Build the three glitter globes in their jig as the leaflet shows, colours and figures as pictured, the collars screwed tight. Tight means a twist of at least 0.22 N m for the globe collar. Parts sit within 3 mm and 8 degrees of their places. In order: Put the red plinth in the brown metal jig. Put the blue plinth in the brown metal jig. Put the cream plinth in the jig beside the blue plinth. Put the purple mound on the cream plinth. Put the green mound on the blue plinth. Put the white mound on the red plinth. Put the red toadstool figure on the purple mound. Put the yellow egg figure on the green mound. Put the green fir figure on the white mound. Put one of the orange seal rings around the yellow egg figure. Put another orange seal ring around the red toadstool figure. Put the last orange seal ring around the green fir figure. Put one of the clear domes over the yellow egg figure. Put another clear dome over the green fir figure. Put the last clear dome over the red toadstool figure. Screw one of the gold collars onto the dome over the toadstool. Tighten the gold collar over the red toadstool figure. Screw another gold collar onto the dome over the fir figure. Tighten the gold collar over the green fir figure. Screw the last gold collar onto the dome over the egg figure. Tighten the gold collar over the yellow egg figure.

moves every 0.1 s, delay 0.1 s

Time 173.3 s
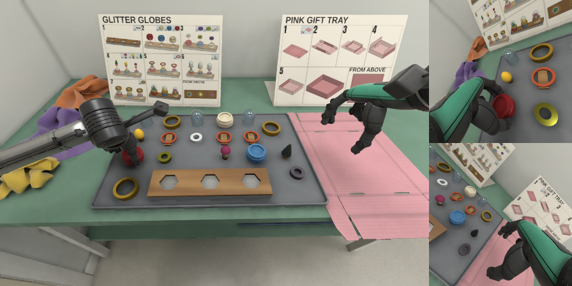C548 R568566317500600500482500598073t515503624i524591626m507591625r490540566l479539560e628533230 L443598326500600500559500419049t516485624i524420625m506421625r490460564l479461557e386556259 E500535

L500469500497500498500t501483497i499511499m500511498r500500497l501499498
L499461501492500494500r500500497l500500498
L499461502490500492500r500500497l500500498
L499467501491501493500
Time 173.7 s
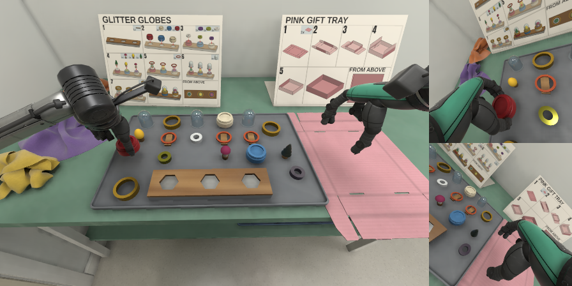C548 R568566317500600500482500598073t515503624i524591626m507591625r490540566l479539560e628533230 L443586326505600493559492420048t516485624i524422626m506422625r491460561l479460555e387553260 E500535

L499478500494501496500t500481497i499509499m500509498r500499497l500499498
hold
hold
Lr499499499l500499498
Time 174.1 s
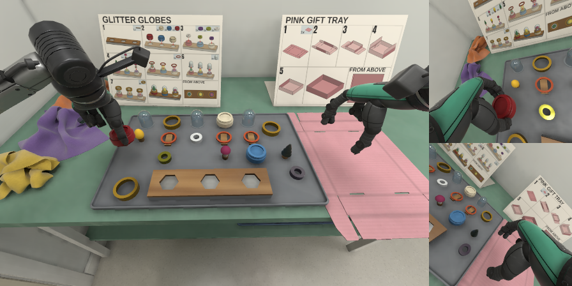C548 R568566317500600500482500598073t515503624i524591626m507591625r490540566l479539560e628533230 L443578326510599486558483420048t515485624i524422626m506422625r491459557l479459552e387551263 E500535

hold
L502499499
L508500494t501481497r500499499e501498503
L515502488501500501500e502495505
L526505480503499503500e504490509
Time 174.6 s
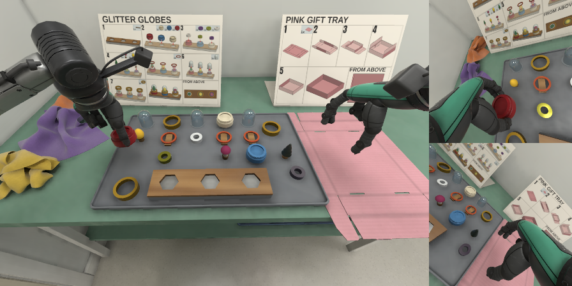C548 R568566317500600500482500598073t515503624i524591626m507591625r490540566l479539560e628533230 L445578325510599486558483420048t515485624i524422626m506422625r490458556l478458551e388550263 E500535

L535505474506499504500e508486514
L542508468507500504500e514485520
L544510466507500504500e521485526
L541514468506500504500e525487528
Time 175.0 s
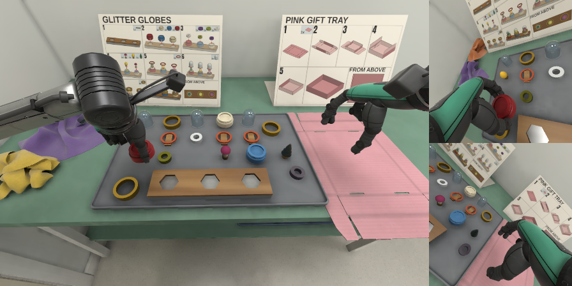C548 R568566317500600500482500598073t515503624i524591626m507591625r490540566l479539560e628533230 L459581314504600495559493419048t515485624i524422626m506422625r490458556l478458551e391546269 E500535

L535516474504500503500e528489527
L524517482502500502500e521491519
L513515490e513492511
L504509496e504495503
